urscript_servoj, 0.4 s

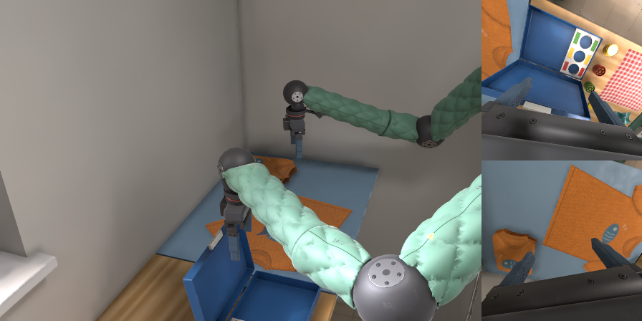R joints 22 33 -12 100 38 -113 -1, 745 -416 239, 0 0 -100, -31 95 0, 110. L joints 60 44 -70 100 -111 91 -128, 781 227 284, 0 0 -100, 0 100 0, 110. Torso joints 945. Base. Camera 496 1183 1008, 25 -86 -45, -97 -25 -5
servoj([0.3876, 0.5695, -0.2070, 1.7416, 0.6622, -1.9719, -0.0225]) # right
rq_move(0) # right
servoj([1.0473, 0.7764, -1.2269, 1.7447, -1.9430, 1.5907, -2.2423]) # left
rq_move(0) # left
set_torso([0.945])
set_base([0.000, 0.000, 0.0000])

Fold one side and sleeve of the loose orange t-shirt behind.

servoj([0.2346, 0.5425, -0.1612, 1.8015, 0.6086, -1.9061, -0.4405]) # right
servoj([1.0478, 0.7754, -1.2269, 1.7428, -1.9425, 1.5913, -2.2433]) # left
set_base([0.000, 0.000, -0.0003])
